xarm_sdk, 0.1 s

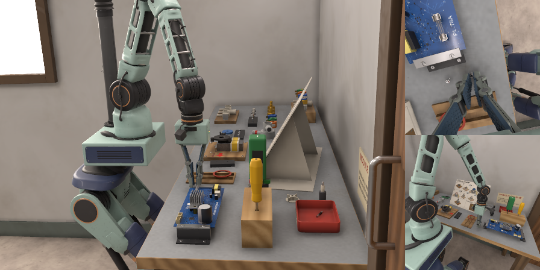R 276 -216 31, -1 0 -100, -100 -1 1, 7. Base. Camera 523 -1532 556, -16 95 -28, 99 15 -5
arm.set_servo_cartesian([275.7, -215.9, 30.9, 179.6, 0.3, -89.4])
arm.set_gripper_position(45)
base.move(0.0, 0.0, 0.0)

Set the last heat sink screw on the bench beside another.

arm.set_servo_cartesian([275.7, -215.9, 25.9, 179.5, 0.2, -89.5])
arm.set_gripper_position(0)
base.move(0.0, -0.1, 0.0)
